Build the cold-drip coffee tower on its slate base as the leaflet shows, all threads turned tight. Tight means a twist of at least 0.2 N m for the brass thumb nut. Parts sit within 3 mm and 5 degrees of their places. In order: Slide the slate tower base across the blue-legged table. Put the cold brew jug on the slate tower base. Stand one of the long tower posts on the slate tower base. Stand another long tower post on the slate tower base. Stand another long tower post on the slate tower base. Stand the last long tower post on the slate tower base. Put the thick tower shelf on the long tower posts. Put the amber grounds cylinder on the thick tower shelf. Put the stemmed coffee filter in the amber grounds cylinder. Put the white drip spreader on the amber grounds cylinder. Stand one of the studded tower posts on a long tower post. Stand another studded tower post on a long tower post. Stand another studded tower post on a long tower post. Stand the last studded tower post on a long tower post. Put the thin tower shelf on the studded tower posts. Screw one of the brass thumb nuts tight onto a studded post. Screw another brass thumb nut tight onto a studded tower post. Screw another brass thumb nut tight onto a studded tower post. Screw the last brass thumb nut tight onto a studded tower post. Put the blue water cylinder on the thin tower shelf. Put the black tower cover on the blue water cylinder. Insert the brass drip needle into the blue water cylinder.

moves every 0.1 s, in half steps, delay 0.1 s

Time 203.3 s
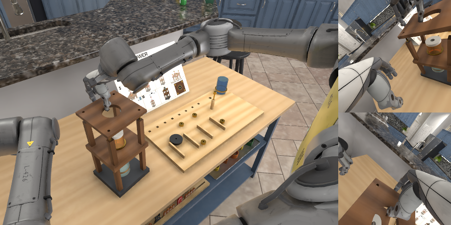C541 R444626405500600500424500565028t513519634i517578635m507549568r489547560e540579436 L412643362500600500528500404060t512487634i526411635m507411635r489456571e463596261

Rt502527494
Rt503527494
Rt503527494
R506498502t503527494
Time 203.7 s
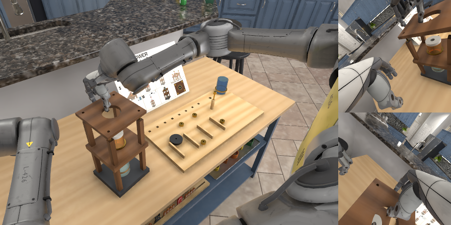C541 R444626405500600500424500565028t513519634i517578635m507549568r489547560e540579436 L412644361500600500528500404060t512487634i526411635m507411635r489456571e463596261

R508496504t503527494
Rt503527494
Rt503527494
Rt503527494
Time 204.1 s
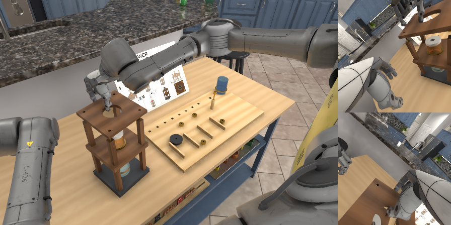C541 R444626405500600500424500565028t513519634i517578635m507549568r489547560e541580437 L412644361500600500528500404060t512487634i526411635m507411635r489456571e463596261

Rt503527493
Rt503527493
Rt503527494
Rt503527494
Rt503527494
Rt503527494
Rt503527494
Rt503527494
Rt503527493
Rt503527493
Rt503527494
R504498498t503527494
Rt503527494
Rt503527494
Rt503527494
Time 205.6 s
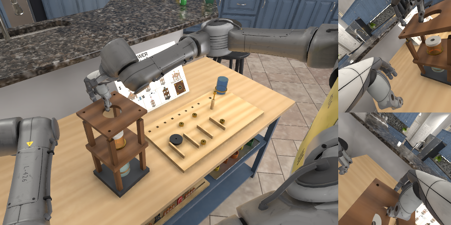C541 R444626405500600500424500565028t513519634i517578635m507549568r489547560e541580437 L412644361500600500528500404060t512487634i526411635m507411635r489456571e463596261

Rt503527493
R502498502t503527493
R502502502498500500500t503527493
R502506502496502500500t503527494
R502508504496502500500t503527494
R502510502t503527494
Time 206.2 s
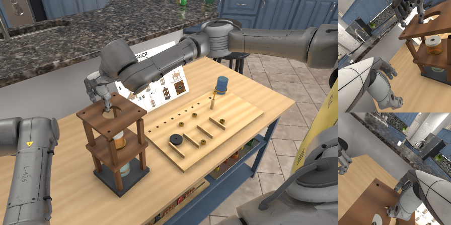C541 R444628406500600498424501566028t513519634i517578635m507549568r489547560e541581437 L412644361500600500528500404060t512487634i526411635m507411635r489456571e463596261

R504506502t503527494
Rt503527494
Rt503527493
Rt503528493
R504498500t503528494
R504502500t503527494
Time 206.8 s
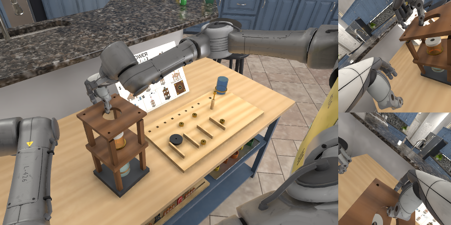C541 R444629406500600498424501566028t513519634i517578635m507549568r489547560e541582437 L412644361500600500528500404060t512487634i526411635m507411635r489456571e463596261

R504512500t503527494
R504518500t503527493
R504516500t503528493
R504510500t503527493
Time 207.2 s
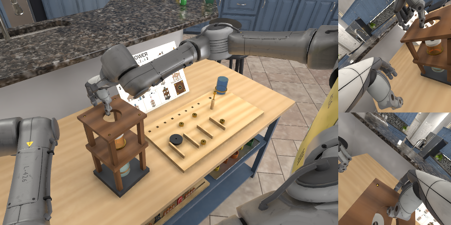C541 R444632406500600498425501566028t513519634i517578635m507549568r489547560e541584436 L412644361500600500528500404060t512487634i526411635m507411635r489456571e463596261

R504506500t503527494
R504504500t503527494
Rt503527494
Rt503527494
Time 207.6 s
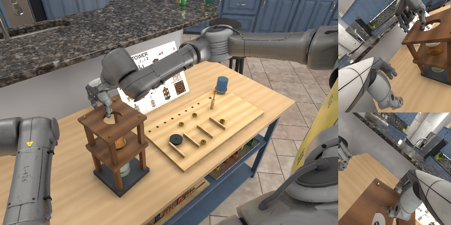C541 R444633406500600498425501566028t513519634i517578635m507549568r489547560e541584436 L412643361500600500528500404060t512487634i526411635m507411635r489456571e463596261

Rt503527494
Rt503527494
Rt501515497i501486497
R504498500t500502500i500499500
R504496500t500499500i500501500
hold
R504496500t500499500i501500500
Ri500501500
R504488500t499496500i500504500
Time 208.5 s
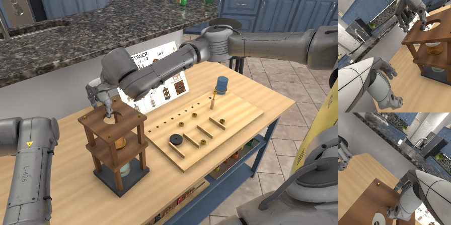C541 R444633406500600498425501566032t513516634i517581636m507549568r489547560e541584436 L412644361500600500528500404060t512487634i526411635m507411635r489456571e463596261

R504472500t499494500i499509500m500499505r500498505
R504462500t499496500m500499506e492474500
R504464500t500499500i500504500m500500506r500499506
R504472500m500500507r500499506
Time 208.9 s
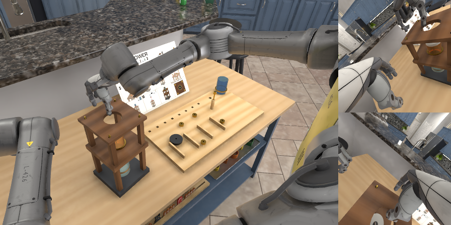C541 R444627405500600498425501566040t512512634i516589636m507548574r489545566e541580437 L412644361500600500528500404060t512487634i526411635m507411635r489456571e463596261

R504486500r500499505
Rm500499504
Rr500500502
Rm500500501r500500501
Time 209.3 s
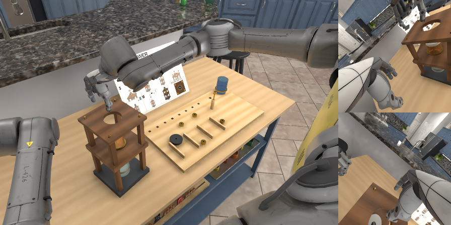C541 R444625406500600498425501566039t512512634i517589636m507547580r489544571e541579437 L412644361500600500528500404060t512487634i526411635m507411635r489456571e463596261

Ri500501500m500500501
Rt499496501i501506501m499501511
Rt498488501i505515501m498512534
Rt497482500i506518500m499542550
Rt497483498i507515498m501556540
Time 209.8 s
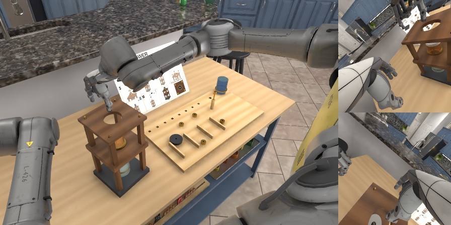C541 R444625405500600498425501566057t511504635i520601637m505552606r489544571e541579437 L412644361500600500528500404060t512487634i526411635m507411635r489456571e463596261

Ri505508498m502544519
Rm501527503
Rm500513500
Rm500507499
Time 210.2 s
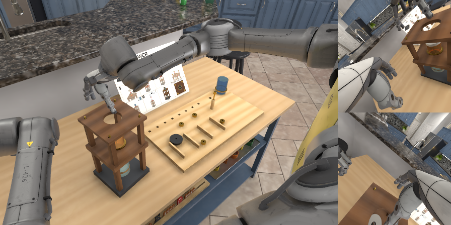C541 R444625405500600498425502566104t509490633i526612635m507608636r489544571e541579437 L412644361500600500528500404060t512487634i526411635m507411635r489456571e463596261

Lt500498501i500497500
Lt502484502i501487499m500490502r500501505
Lt508454497i502457488m500465500r499496530
Lt513431483i503446477m499443489r495455556
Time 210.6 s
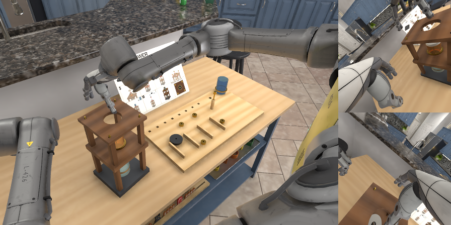C541 R444625405500600498425501566104t509490633i526612635m507612635r489544571e541579437 L412644361500600500528500404059t514477635i526401635m507404637r489457575e463596261

Lt515428467i501460478m498441476r492398535
Lt510453471i500481486m498461476r493397500
Lt505480484i500490491r497438476
Lt502493493i501495495m500500499r500488492
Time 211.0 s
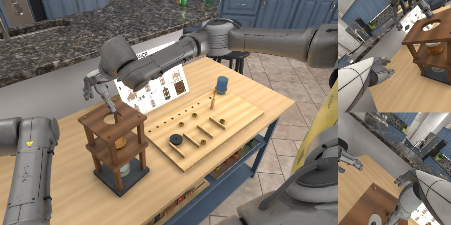C541 R444625405500600498425501566104t509490633i526612635m507612635r489544571e541579437 L412644361500600500528500404040t529400607i528351611m505338614r481354616e463596261

Lt501498497i502504504m500521515r501509507
Lt499506500i502517514m500581521r503552521
Lt498512501i502523518m501612480r507598495
Lt498516499i501524516m501587441r507593451
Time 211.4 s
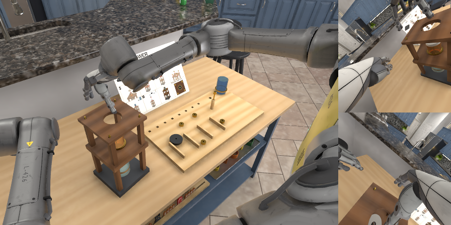C541 R444625405500600498425501566104t509490633i526612635m507612635r489544571e541579437 L412644361500600500528500404006t530400603i530359618m505395636r484386629e463596261

Lt498513502m501536444r503552438
Lt499506499i500510505
Lt500503500m500500494
Lm500500497r500499494
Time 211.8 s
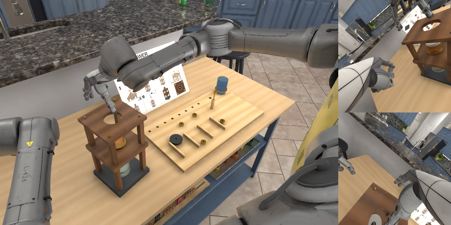C541 R444625405500600498425501566104t509490633i526612635m507612635r489544571e541579437 L412644361500600500528500404000t527413602i531380631m506458576r489461569e463596261

R502486500 L508496498502496502500r500499495
R502464500 L520496493504490504500m500500497
R510440504 L535494483506482508500t500501500
R522426513 L547494477508476512500
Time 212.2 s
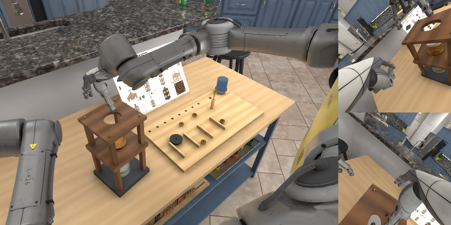C541 R444621406500600498425502566104t509490633i526612635m507612635r489544571e541576438 L414643360498600502533502406000t527414602i531381631m505457575r489460563e465598256

R539442527t501505501i500494501m500497500 L557492476510472514500m501500497
R561486546t501508501i500491501m500493500e544498551 L561492476511468516500
R574528558t502511500i500489500m500490500e558518560 L561492476511468516500
R578552563500498498500t502510500i500490500m500489500e568532560 L561494478512468514500m500500497
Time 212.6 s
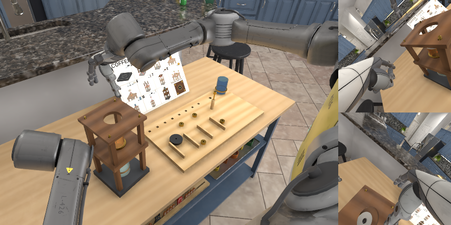C541 R453613412499600498424501566093t510496634i526604636m507607635r489544571e550575448 L424642355486599507552514415000t527415601i531381631m506457573r489460563e473607245

R576560560t502510500i500490500m500490500e570536554 L559496476512468514500
R576562556t502509500i500490500m500490500 L559494474511468516500
R576562556t502510500i500489500m500490500 L559494474511468516500
R578562559t502510500i500489500m500489500 L559494474511466516500m500500497
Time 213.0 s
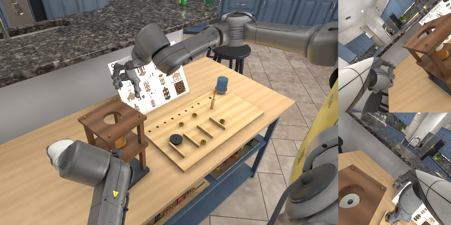C541 R469626425500600498424501565067t512509634i526591635m507594635r489544571e566583459 L435640350473596512567527431000t527415601i531381631m506457572r489460563e484620241

R578562561502500500500t502511500i500489500m500489500 L559494476510466514500
R576562558t502510500i500495500m500489500e585524535 L559494476510466514500
R576564558t500502500i500496500m500495500e585518531 L557494478509466516500
R576562558t500502500m500497500 L555496482509466516500
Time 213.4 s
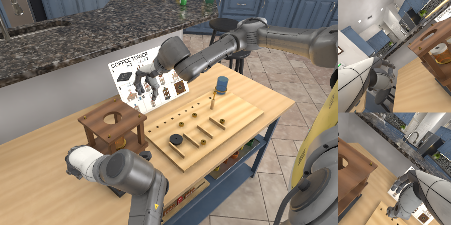C541 R484639437499600499424500565041t514522634i526580636m507580635r489544571e585588467 L447639344460591512578540452000t527415602i531381631m505456570r489460563e495634243

R576562556i500498500 L552498486509468516500
R576562556t501510499i499495499m500495499r500500498 L548498490510466514500
R576562556500498500500t500501500i500499500m500499500r500499500 L544496493510466514500e538546551
R576560556t500499500i500501500r500500501 L542498499509466516500e534540555
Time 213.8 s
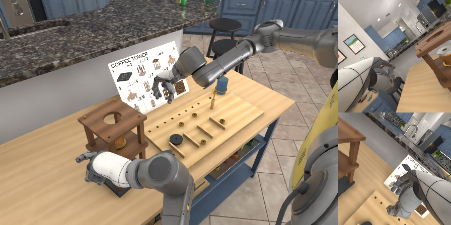C541 R502654451500600499423500564032t515527634i525575635m506576635r489543570e604592471 L457637341447584508582554478000t527415602i531381631m505456570r489460563e506645251

R572566554r500500501 L544500503509472516500e534536549
R564576548502500500500 L548500510509484516500e533528535
R553586538 L549500518509498518500e524518515
R535596525 L549500530507514520500e512506494
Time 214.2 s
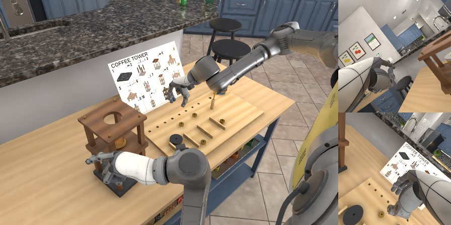C541 R515668460500600500423500564038t514523634i525578635m507577635r489543571e618596470 L465637343437577507577563492000t527415602i531381631m505456570r489460563e513650257

R520598513 L545502543507526522500e500496488
R508590504500500500500 L536506559507530522500e488492494
R502574498 L530508569507530522500e480492505
R500552496 L526506577505532522500e474490515
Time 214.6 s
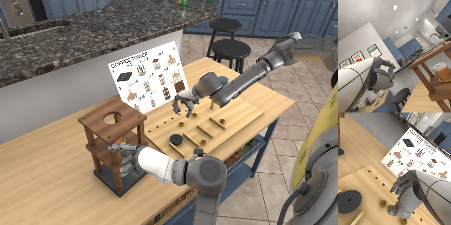C541 R518688463500600500423501564038t514523634i525578635m506577635r489543571e619606466 L474637354428565522564576484000t527415602i531381631m505456570r489460563e511650257

R500532498 L522504573505530522500e470488513
L516504559507528520500e468484507
L509506546506524514500e468484507
L499506542504516508500
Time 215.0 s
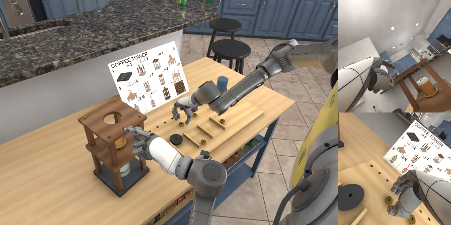C541 R518694463500600500423500564038t514523634i525578635m506577635r489543571e618609465 L478638369424553539547585476000t527415602i531381631m505456570r489460563e506647259

L489508542502508504500
L477510539
L473512531500502500500
L477514519
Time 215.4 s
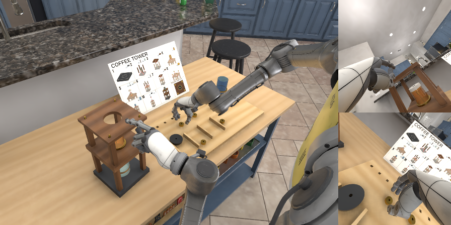C541 R518694463500600500423500564038t514523634i525578635m506577635r489543571e618609465 L474640379425550543543587475000t527415602i531381631m505456570r489460563e503647265

R502498496 L486520508
L494522502e494496504
L500518498
R500498498 L502508498
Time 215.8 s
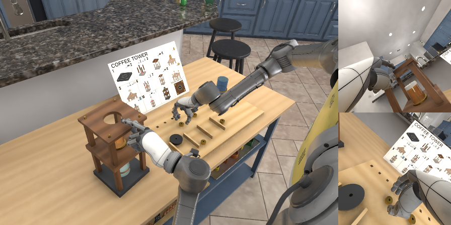C541 R518694463500600500423500564038t514523634i525578635m506577635r489543571e619609465 L472644380425550543543587475000t527415602i531381631m505456570r489460563e502647266

hold
hold
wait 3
R498498496
hold
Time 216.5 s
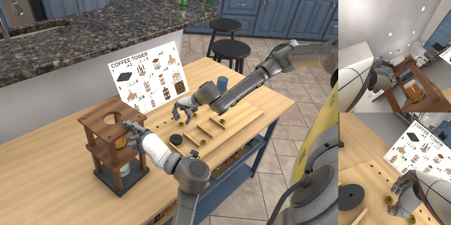C541 R518694463500600500423500564038t514523634i525578635m506577635r489543571e618609465 L472645380425550543543586475000t527415602i531381631m505456570r489460563e502647266

hold
hold
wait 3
R500512498
R500526498t500501500i500498500m500499500
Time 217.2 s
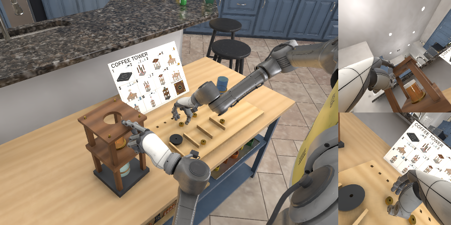C541 R518694463500600500423500564038t514523634i525578635m506577635r489543571e618610464 L472645380425550543543586475000t527415602i531381631m505456570r489460563e502647266

R502530498t501505500i500495500m500495500 L500500498
R502522500t501508500i500492500m500492500
R502512498t502510500i500493500m500490500
Rt500503500i500495500m500495500
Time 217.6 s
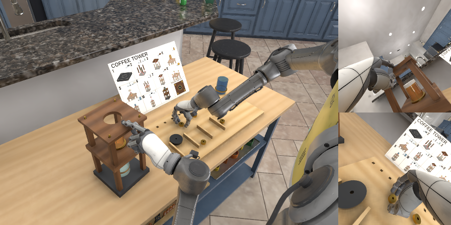C541 R518700463500600500423500564025t515529634i525571635m506571635r489543571e618613463 L472645380425550543543586475000t527415602i531381631m505456570r489460563e502647266

R500498498t500502500i500496500m500496500
R500498498t500506498i500497499m500496498e492496502
Rt502523492i498490496m500489495r500500497
Rt504535484i497484493m499483491
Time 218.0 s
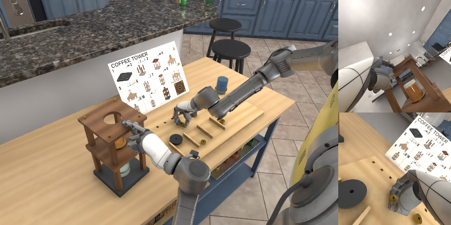C541 R518701463500600500423500564017t516533634i525566635m507567635r489543571e617613463 L472645380425550543543586475000t527415602i531381631m505456570r489460563e502647266

Rt504534484i497484493m499482491r500500497
Rt504534484i498482493m499481491r500500497
Rt503534485r500500497
Rt503532486i497483493m500482491r500500497 L500502496
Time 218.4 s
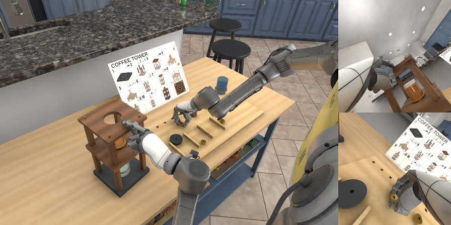C541 R518701463500600500423500564013t516537632i526566634m506565634r489544567e617613463 L472645380425550543543586475000t527415602i531381631m505456570r489460563e502647266

Rt502528488i496484494m500487494r500501497 L500504496
Rt501523491i497487496m500489495r500501497 L500504498
Rt501520493i497489496m500491496r500501497 L502502498
Rt500517494i497490496m501492496 L502502498
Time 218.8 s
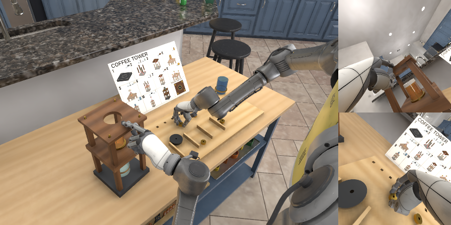C541 R518701463500600500423500564012t516537633i527567635m505564634r489544563e617613463 L472646380425550544543587475000t527415602i531381631m505456570r489460563e503647266

Rt500514495i497491497m501493497r500501498
Rt500514496i498490497 Li500501500
Rt500517494i498488496m500492496r500502499
R500494498t500521492i498486495m500490495 Li500502500
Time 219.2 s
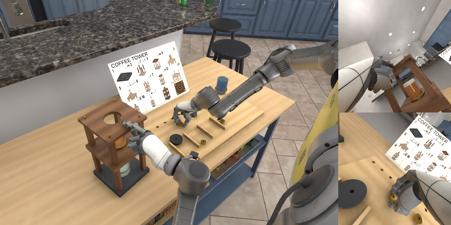C541 R518701463500600500423500564014t516536633i526567635m506565634r489546561e617613463 L472646380425550544543587475000t527415602i531380631m505456570r489460563e503647266

R500472498t500521492m500490496 L500502498
R500448498t500522491 L500506498i500503501
R502426498t500523491i496486495 L502506496
R500412498t500522492e503446526 L502506496
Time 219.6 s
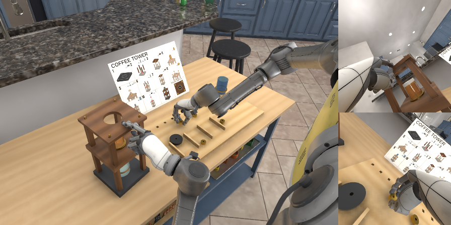C541 R518694463500600500423500564013t516536633i527566635m506565634r489547560e619608465 L472647380425550544543587475000t527415602i531378629m505456570r489460563e503647266

R500406500t500521492e501440528
R500406500t500520492i497486495e501442524 L500506498
R500406496t500519493i497487495m501491496e501444520
R496406494t499518494i497488496e497444518 L500504498i500507503
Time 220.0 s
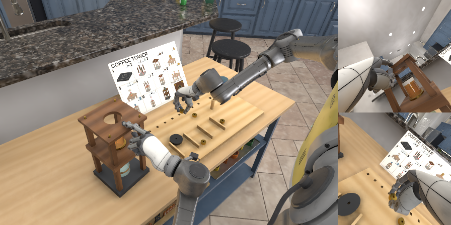C541 R518675463500600500423500564013t516536633i526567635m506565634r489547560e620596471 L472648380425550544543587475000t527415602i531376628m505456570r489460563e503647266

R486408488t499518494m501492496e485450516 L500506498i500508503
R475412477500498498500t499518494i498488496e474458513 Li500509504
R457422465500488498500t499518494m500493497e460468509 L500506498i500510504
R443430454500478500500t499518494i498489496e450468506 Li500511505
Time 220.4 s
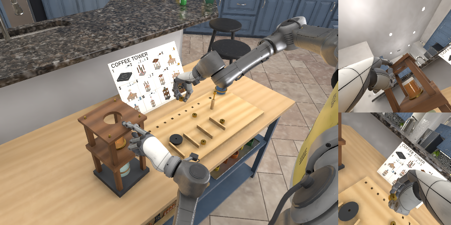C541 R514656460500600500422500563014t516535633i526566635m507564634r489547560e616587473 L472648380425550544543587475000t527415602i531374628m505456570r489460563e503647266

R432438444500474500500t499518494 L500506496i500513505
R426444436500474500500t499517494 Li500514505
R422446433500474500500t499518494 L498506498i500515506
R420446435500476500500t499518494i497489496 L498508498i499516506
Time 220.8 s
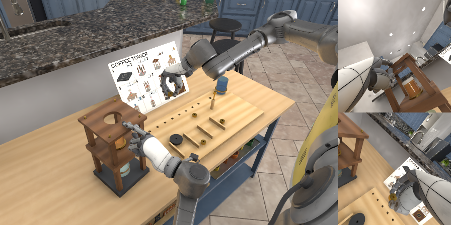C541 R500644448500600500412500547014t516535633i526566635m506565634r489547560e601583473 L472648380425549544543587476000t527415602i532374628m505456570r489460563e503647266

R420446435500476500500t499519493i497488496m500492497 Li499517506
R422448435500476500500t499519493e415472481 Li499519507
R422448435500476500500t499519493
R422446435500474502500t499519493 Li499520507
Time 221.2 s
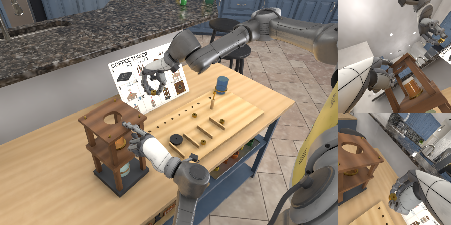C541 R483633435501600500405501531014t516536633i526566635m506565635r489547560e583578469 L472648380425549544543587476000t527415602i532374628m505456570r489460563e503647266

R422446435500474502500t499519493 Li499521507
R422448435500476502500t499518493 Li498522507
R422448435500476502500t499518494e419468459 Li498523507
R424448436498476500500t498518494e421464455 Li498524507
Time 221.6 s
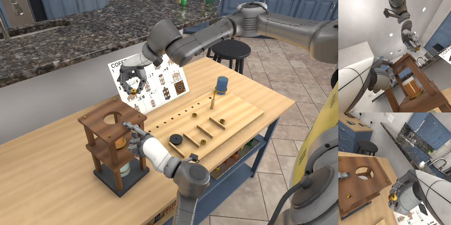C541 R466623422500600500401500513013t516536633i526566635m506565635r489547560e567572462 L472648380425549544542587476000t527415602i532375628m505456570r489460563e503647266

R424446436500476500500t499518493e422464449 Li497525507
R422446435500476502500t498518494e428470446 Li497525507
R422448435500474502500t498518494m500493497e428468440 L500508498i497526507
R424454438500474502500t498518494e434470436 Li497526507
